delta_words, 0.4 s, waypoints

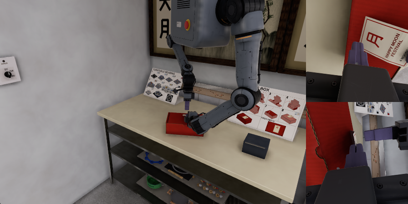R 219 604 1184, -8 23 97, 4 -97 24, 0. L 227 597 1292, 1 100 3, -18 3 -98, 0. Base. Camera 1533, -1 39 92, 100 2 0

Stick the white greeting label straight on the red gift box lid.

R left 5 down 28 near 8 tipaway 0 open 2 L right 10 down 38 near 15 cw 1 B500500500
